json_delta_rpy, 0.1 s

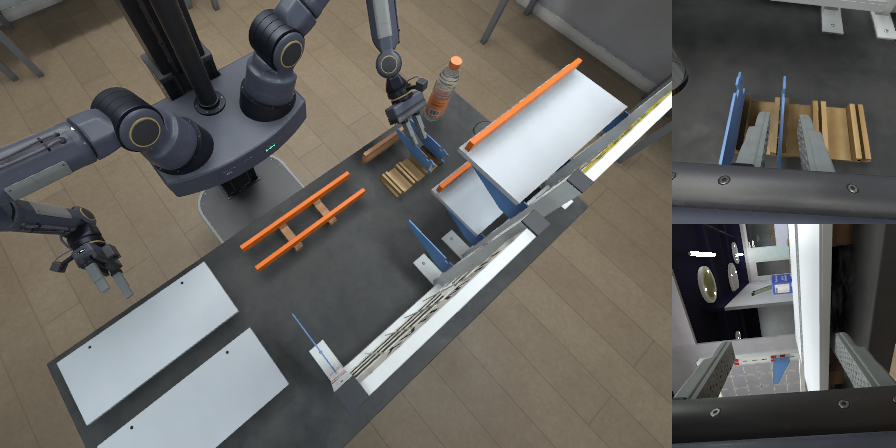R 275 -472 83, 100 0 -4, -4 0 -100, 94. L 426 420 110, 77 -1 -64, -1 -100 1, 26. Base. Camera 713 -170 912, -26 26 -93, 64 77 4

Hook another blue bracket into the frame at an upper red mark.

{"left": {"position": {"x": 2.7, "y": 0.1, "z": -8.7}, "rotation": {"roll": 0.2, "pitch": 0.3, "yaw": 0.0}}}
